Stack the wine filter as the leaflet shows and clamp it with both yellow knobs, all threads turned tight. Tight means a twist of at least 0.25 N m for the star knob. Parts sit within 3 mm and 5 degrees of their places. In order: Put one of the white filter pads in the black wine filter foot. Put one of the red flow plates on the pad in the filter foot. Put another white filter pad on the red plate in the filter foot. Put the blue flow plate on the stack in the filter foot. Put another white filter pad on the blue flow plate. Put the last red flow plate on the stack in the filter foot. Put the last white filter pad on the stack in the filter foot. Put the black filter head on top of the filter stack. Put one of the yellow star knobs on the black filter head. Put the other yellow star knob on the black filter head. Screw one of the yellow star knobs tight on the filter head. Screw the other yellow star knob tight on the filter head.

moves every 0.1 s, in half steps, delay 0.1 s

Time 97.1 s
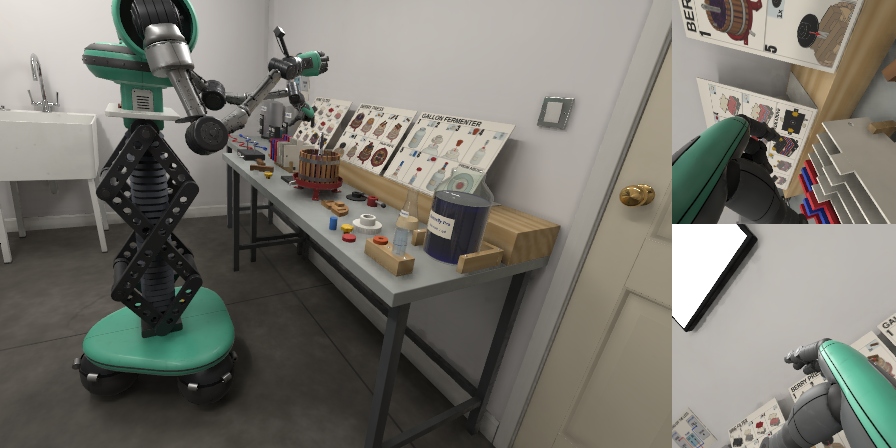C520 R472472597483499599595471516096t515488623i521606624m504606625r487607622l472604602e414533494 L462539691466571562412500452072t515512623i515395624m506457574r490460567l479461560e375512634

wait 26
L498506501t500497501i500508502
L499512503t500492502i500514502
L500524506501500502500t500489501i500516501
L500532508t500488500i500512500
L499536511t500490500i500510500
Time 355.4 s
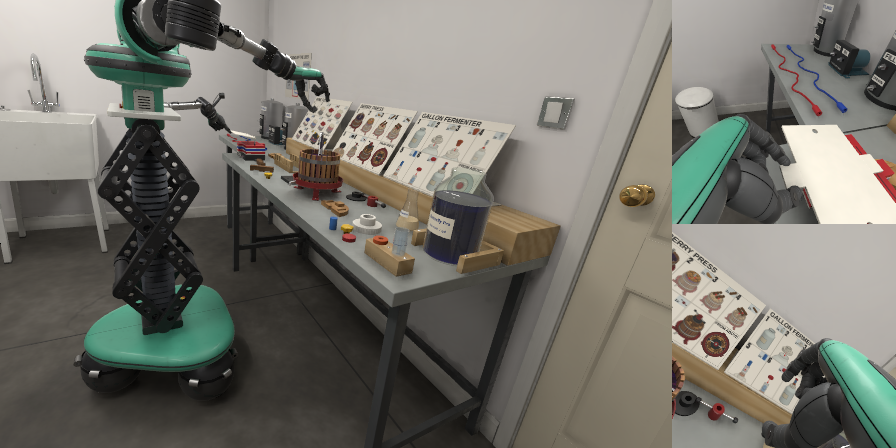C520 R487506549544587524576450541032t515514624i515579625m506544574r490540566l478539559e427470444 L362563745558574533549501413013t515474624i515436626m506455562r490457556l478459551e304527633

L548512527e542496533
L541510523500500500500e536494529
L528510516
L515510508
L507504502
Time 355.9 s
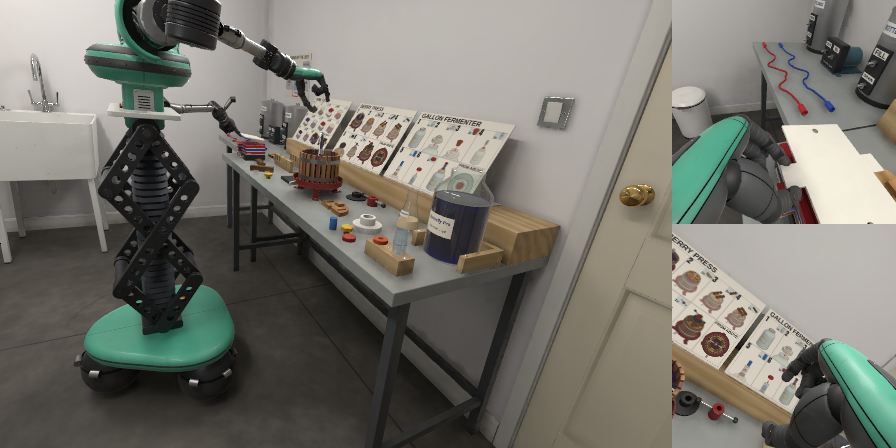C520 R487506549544587524576450541032t515514624i515579625m506544574r490540566l478539559e427470444 L371566751558575533549501413013t515474624i515436626m506455562r490457556l478459551e313526639

hold
hold
hold
L498502501
L496506501
L497510499
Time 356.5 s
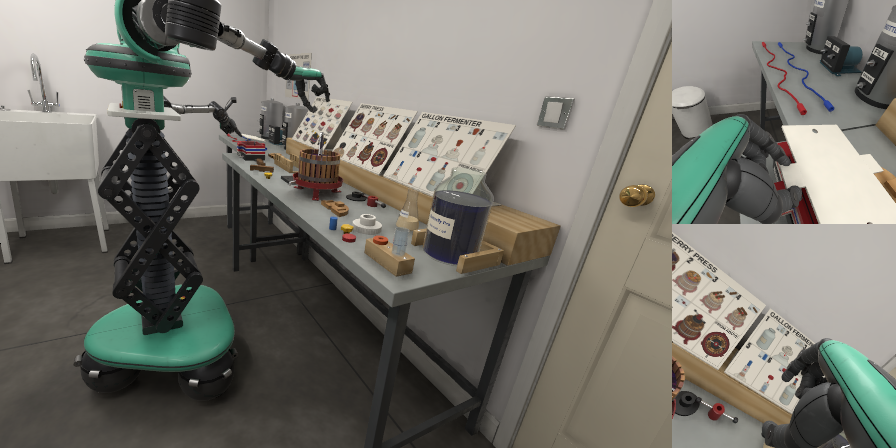C520 R487506549544587524576450541032t515514624i515579625m506544574r490540566l478539559e427470444 L371566751558575533549501413013t515474624i515436626m506455562r490457556l478459551e313526639

L497510499
L497512499
L497512499
L497512499
L498514501
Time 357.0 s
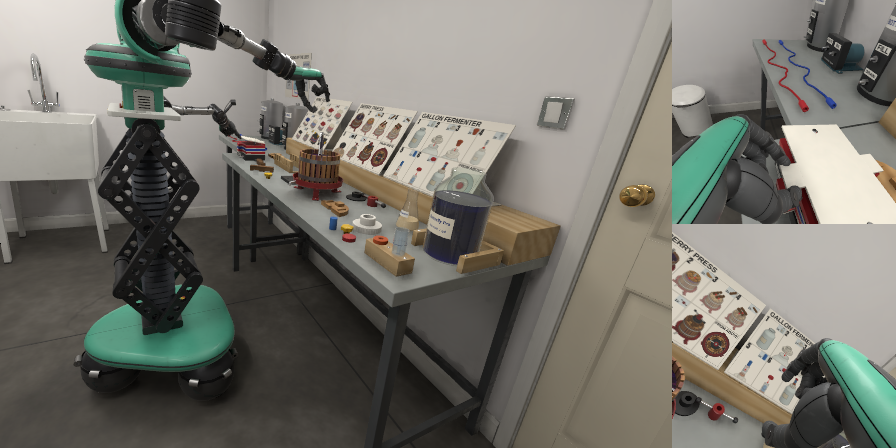C520 R487506549544587524576450541032t515514624i515579625m506544574r490540566l478539559e427470444 L371569750558575533549501413013t515474624i515436626m506455562r490457556l478459551e314527639

L500514500
L500510500
hold
hold
L500498500499498498500
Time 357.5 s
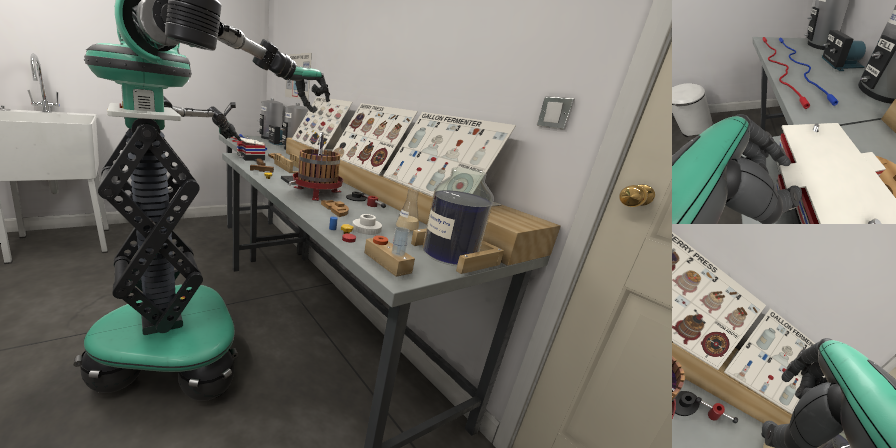C520 R487506549544587524576450541032t515514624i515579625m506544574r490540566l478539559e427470444 L370572750558575533549501413013t515474624i515436626m506455562r490457556l478459551e314527638

hold
L500500500500500500500
hold
L498506501503500497500
L497514499504500492500
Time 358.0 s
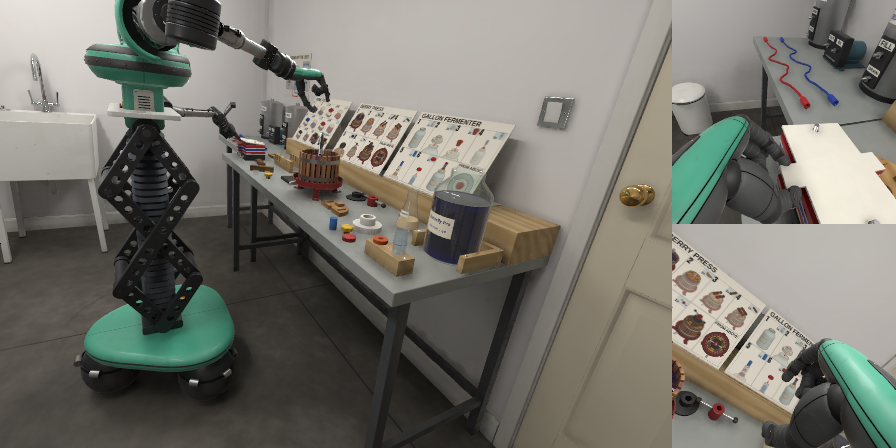C520 R487506549544587524576450541032t515514624i515579625m506544574r490540566l478539559e427470444 L370572751559573534550501413013t515474624i515436626m506455562r490457556l478459551e315527638

L497522499504500492500
L498524501506500492500
L498518501
L500510500501500497500
hold
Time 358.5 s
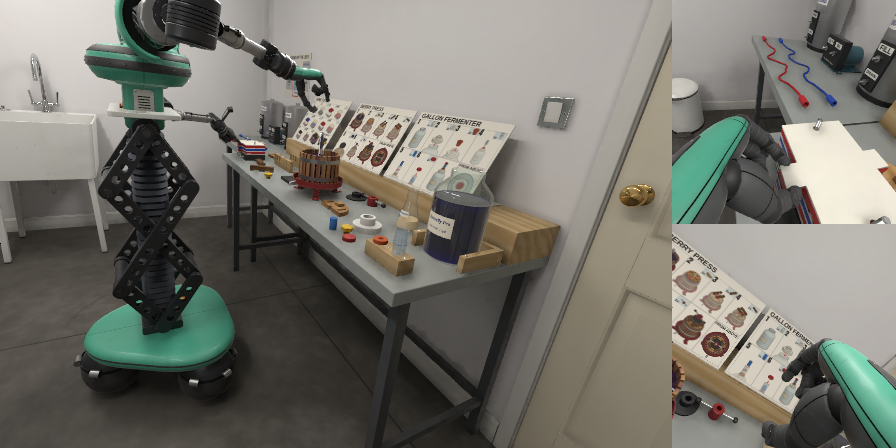C520 R487506549544587524576450541032t515514624i515579625m506544574r490540566l478539559e427470444 L370577751563569536550501413013t515474624i515436626m506455562r490457556l478459551e316529637

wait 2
Lt502474492i504526490
Lt500491498i501509498
Lt500501500i500499500
L500500500t500501500i500499500
L497484499t500501500i500498500
L495462497t500502500i500498500
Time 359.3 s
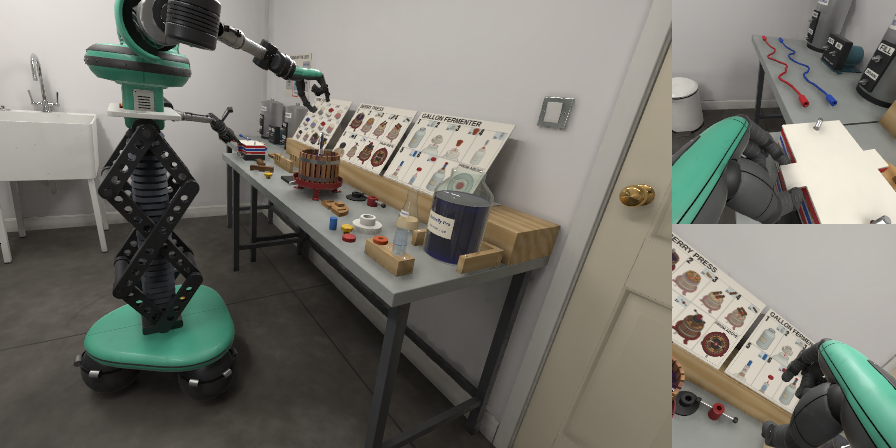C520 R487506549544587524576450541032t515514624i515579625m506544574r490540566l478539559e427470444 L370577750563569536550500413017t515476624i515433626m506455562r490457556l478459551e315529636

L492436496t500504499i500495499m500500502r500501501l500501501
L489422493t500508499i500490499m500501506r500501502l500501504e461488502
L492430494t500509500i500489500r500502506l500501503
L494450495t500506500m500500506r500501504l501501506
L497474499t500502501m500500506r500501507
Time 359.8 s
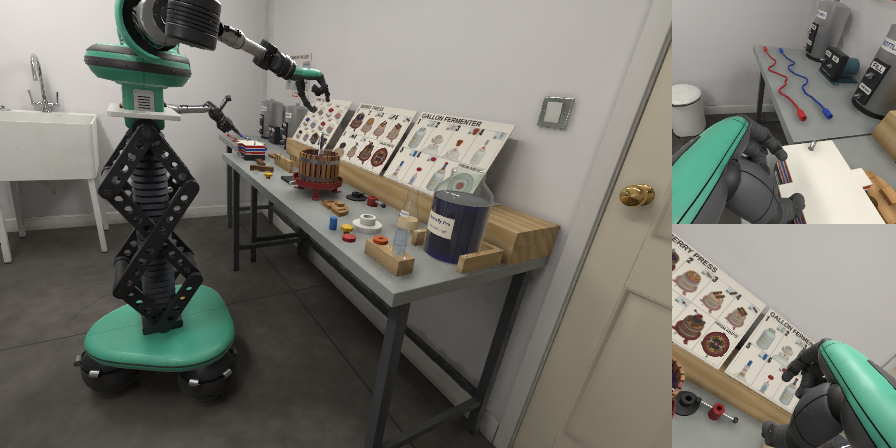C520 R487506549544587524576450541032t515514624i515579625m506544574r490540566l478539559e427470444 L368559749563569537550501413032t515486624i515421626m506456569r490459561l478460555e308527636

L500492500l501501504
Lm500501503r500501503
Lr500500501
Lm500500501
Lt500503500i501496500m500500504
Lt500511501i503487501m499498521
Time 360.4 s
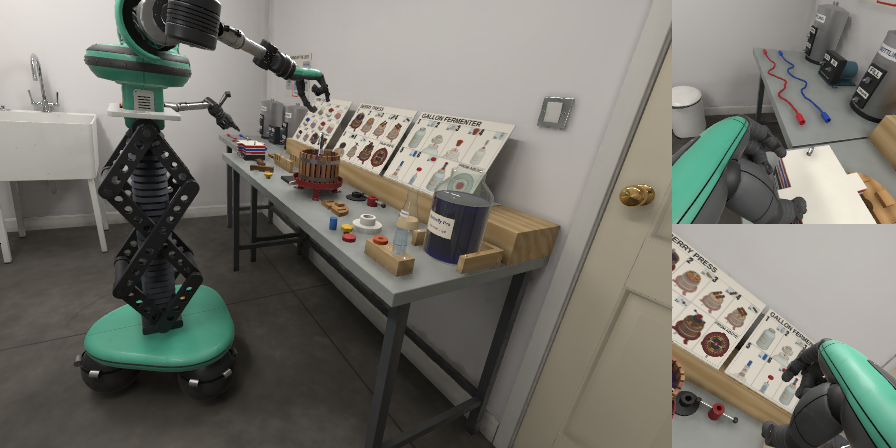C520 R487506549544587524576450541032t515514624i515579625m506544574r490540566l478539559e427470444 L368558749563569536550500413033t515486625i515420626m506457575r490460565l479461559e308526636

Lt500520500i505483501m498477542
Lt500522498i506480498m499445544
Lt500515497i506487497m501447527
Lm502462507
Lm501483499
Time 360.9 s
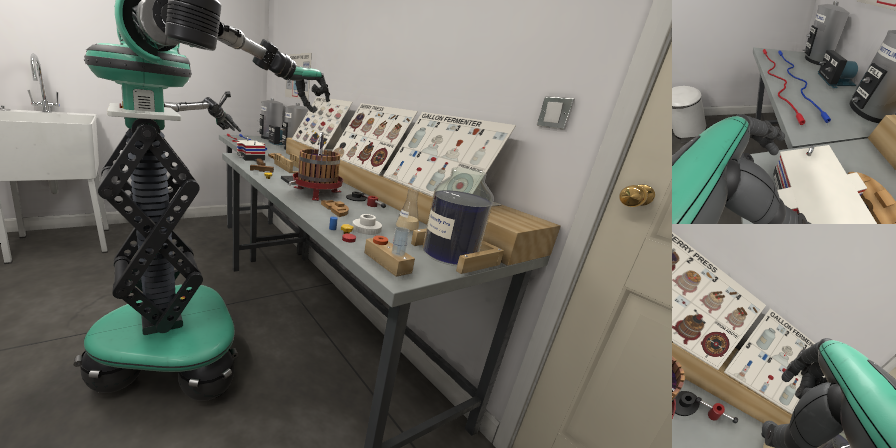C520 R487506549544587524576450541032t515514624i515579625m506544574r490540566l478539559e427470444 L368558749563569536550500413096t515511623i523395624m506401626r490460565l479461559e308526636

Lm500492499
Lm500497500
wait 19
L508494493500504500500t500491502i500507502m500503500
L518486484500508500500t500486502i500513502m500509500
L530480470501512502500t500484501i500515501m500512500
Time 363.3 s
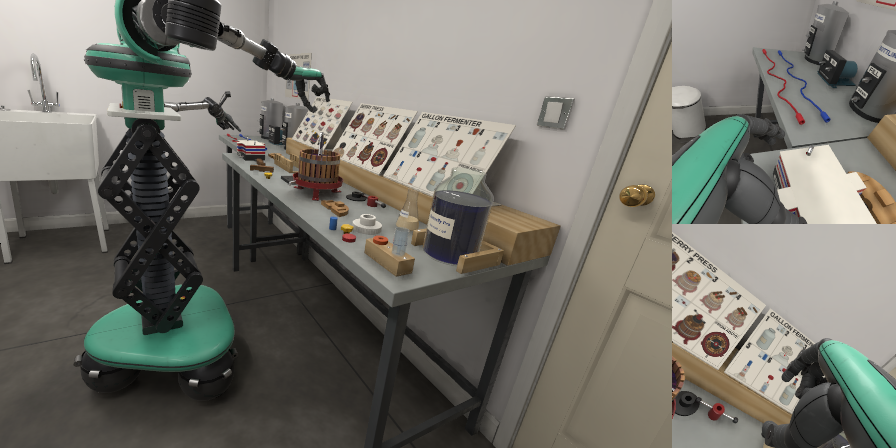C520 R487506549544587524576450541032t515514624i515579625m506544574r490540566l478539559e427470444 L369558748563569535548501412095t515507624i524398625m506395625r490460566l479461559e307526636

L541478458501518502500t500488500i500511500m500512500
L556476445501524504500t500491500i500509500m500512500e480494498
L570474434501526504500i500504500m500511500e481492500
L579478425499530504500i500503500m500505500
L585484422499532503500i500499500m501500500
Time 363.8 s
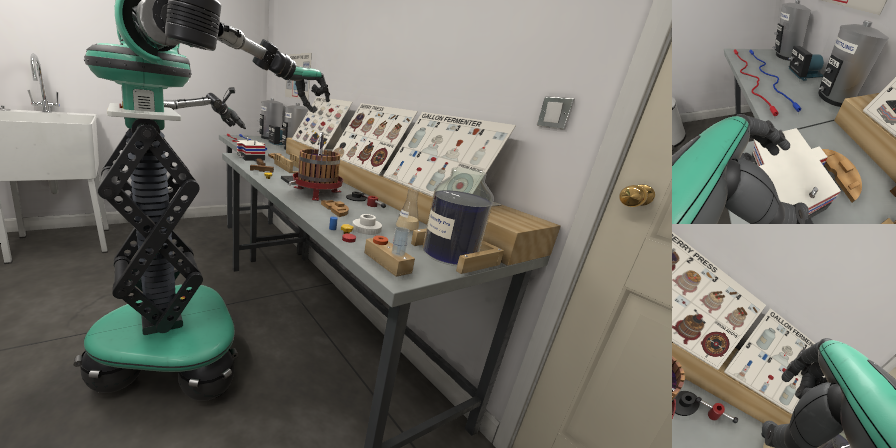C520 R487506549544587524576450541032t515514624i515579625m506544574r490540566l478539559e427470444 L384552734567571523531502405061t515490625i524415626m506415625r490460566l479461559e303525635

L585492422499532503500t500494500i500502500m500501500l500500499
L587498421501532504500t500499500i500501500m500502500l500499500e503496510
L587500421501532504500t500497500m500503500
L586504419499532504500t500503500i500501500m500501500l501500501
L586506419499532503500
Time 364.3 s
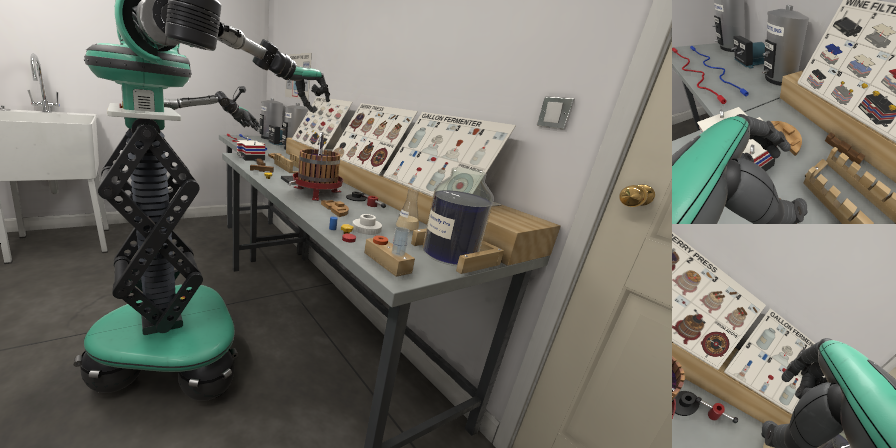C520 R487506549544587524576450541032t515514624i515579625m506544574r490540566l478539559e427470444 L407551711568573504502503400056t515487625i523416626m506417625r490460566l478460559e305525637

L587510421501532502500
L585514422501532504500
L585516422501532504500e537500518
L585520422499532503500e543500518
L585524423499532503500e550502514
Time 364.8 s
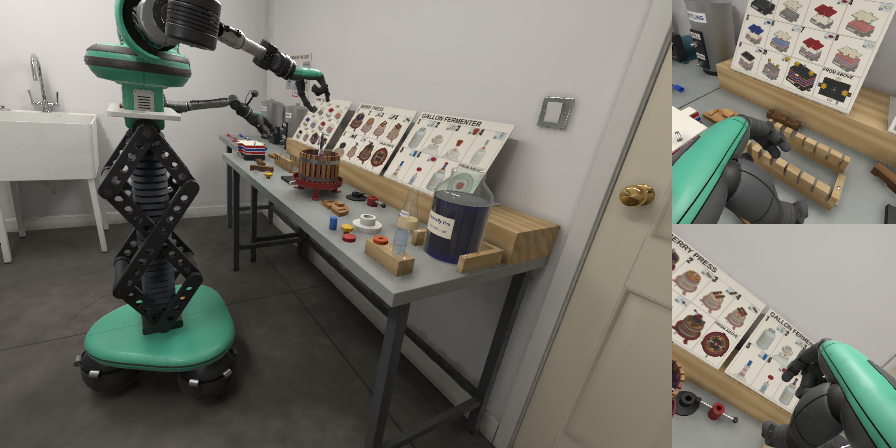C520 R487506549544587524576450541032t515514624i515579625m506544574r490540566l478539559e427470444 L430554689564575484473503404058t515490625i523417626m506417625r490460566l479461560e315526640

L585528423499532504500e557504509
L585530423501530504500e561504506
L583536424501530502500
L580544427501530502500
L575550431499528504500
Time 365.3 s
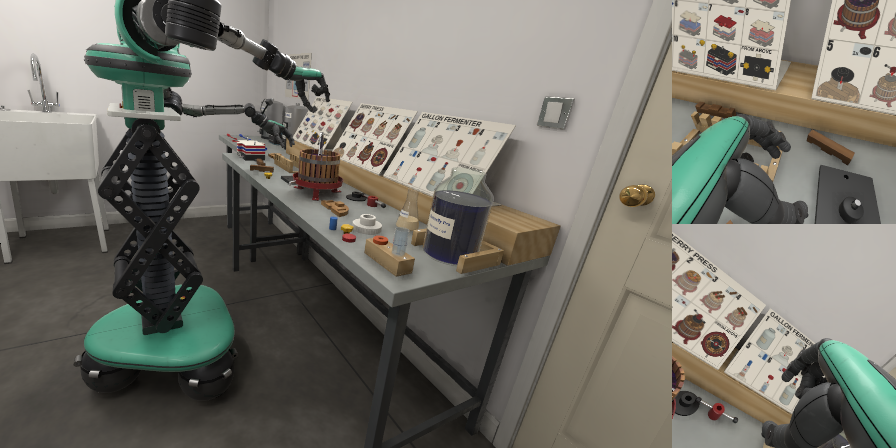C520 R487506549544587524576450541032t515514624i515579625m506544574r490540566l478539559e427470444 L452563667554577467446502416058t515490625i523417626m506417625r490460566l479461560e332527641

L569552439501526504500
L557548449501520502500
L545544461500514500500
L532534474500510500500
L520524483500506500500
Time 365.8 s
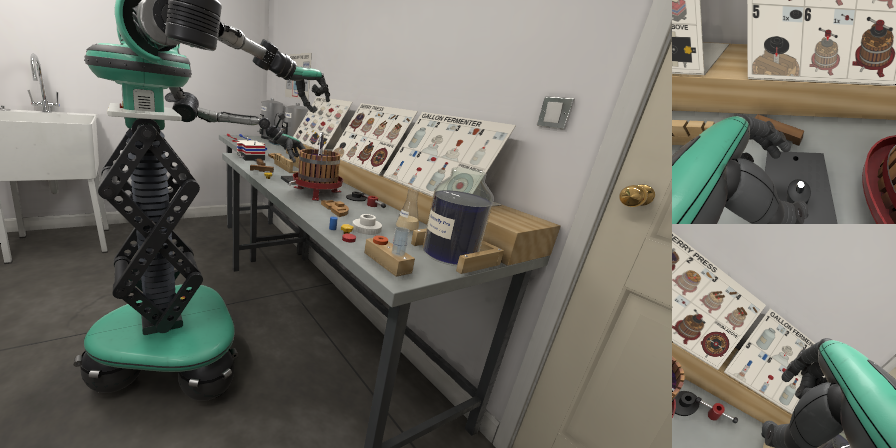C520 R487506549544587524576450541032t515514624i515579625m506544574r490540566l478539559e427470444 L468577652544579457430500429058t515490625i523417626m506417625r490460566l479461560e347526639

L508512491
hold
hold
hold
L500508500t500498500i500502500m500503500
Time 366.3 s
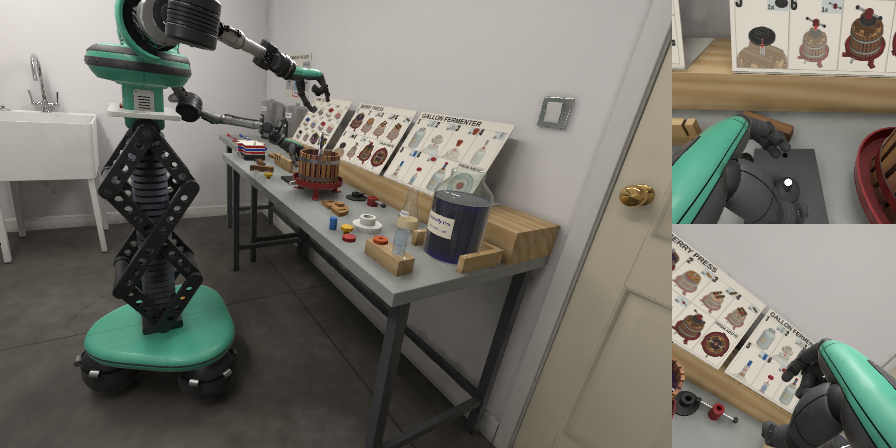C520 R487506549544587524576450541032t515514624i515579625m506544574r490540566l478539559e427470444 L469578651544579456429500429058t515490625i523417626m506417625r490460566l479461560e348526638

L497516499t500496500i500504500m500505500
L497526497t500496500i500504500m500505500
L497534497t500496500i500505500m500505500
L499538498t500496500i500505500m500505500
L498536501t500496500i500506500m500505500
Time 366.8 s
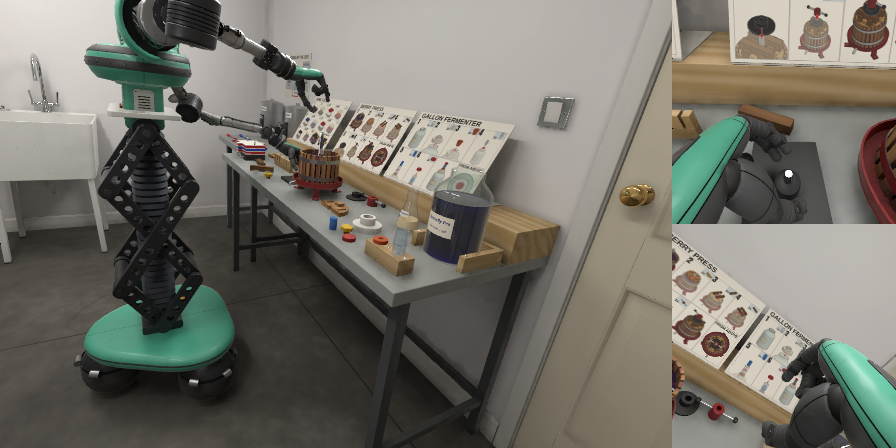C520 R487506549544587524576450541032t515514624i515579625m506544574r490540566l478539559e427470444 L468585650544579456429500429047t515485625i523422626m506423625r490460566l479461560e350527637

L498530501t500496500i500506500m500505500
L500520500t500496500i500506500m500505500
L500510500t500495500i500506500m500505500
L500504500501500502500t500495500i500502500m501500500
Lt500495500m500499500
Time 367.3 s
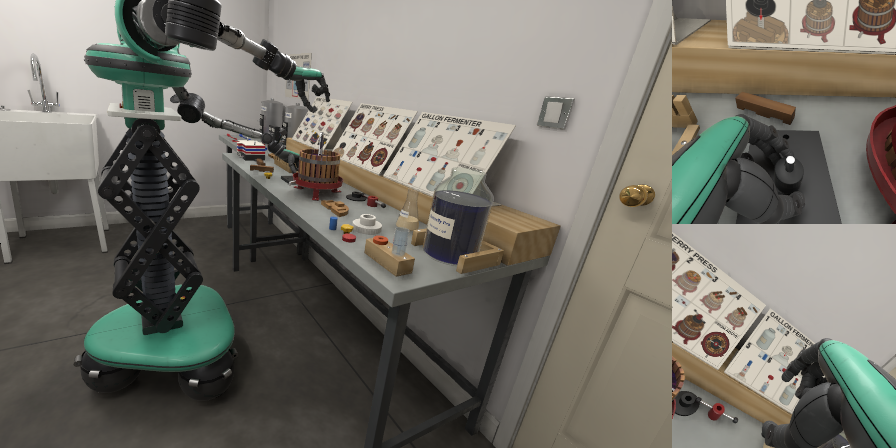C520 R487506549544587524576450541032t515514624i515579625m506544574r490540566l478539559e427470444 L468591650543579457429500429032t515478625i524431626m506430625r490460566l479461560e351527636

Lt500495499
Lt500494499
Lt500493498i500506498m500503499l500500499
Lt502480494i499513496m499510497r500500498l500500498
Lt504467488i498519494m499517494r500500497l500500497
Lt504467487r500500497l501500497
Lt504464485i497519494m499516494r500500497
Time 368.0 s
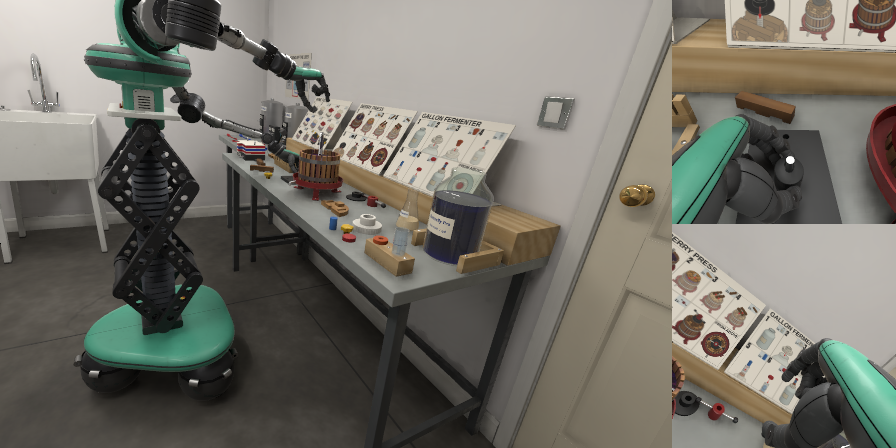C520 R487506549544587524576450541032t515514624i515579625m506544574r490540566l478539559e427470444 L468591650543579457429500430026t515473624i524433625m506432624r490460563l479461557e351527636

Lr500500497l501499498
L501494502l501499498
L499488503i497520494r500500497l500500498
L500476500t504468487i498518494m500515494l500500498
L497466499t505467486i498519494m500516494r500499497l500500498
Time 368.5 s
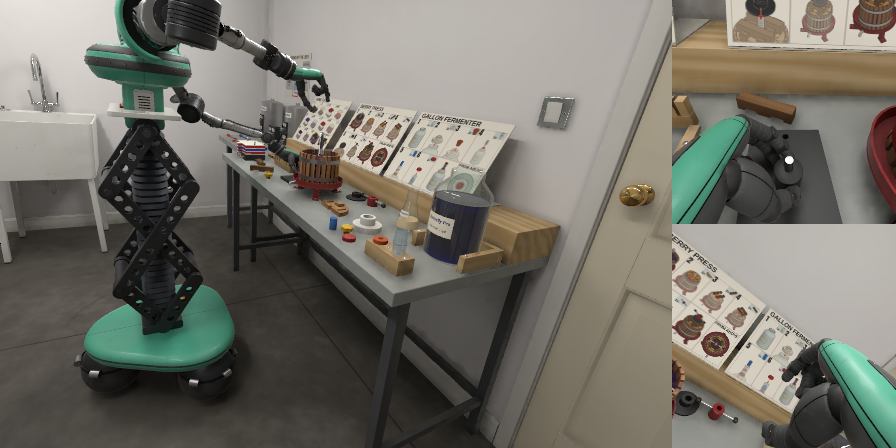C520 R487506549544587524576450541032t515514624i515579625m506544574r490540566l478539559e427470444 L468589650543579457429500429026t514473624i524432625m506431624r490460559l479460554e350527636

L485454500t505465485i498520493l500499498
L472444504500498500500
L455438512500494500500r500499499l500499499
L441438518500490500500
L425442529500484500500
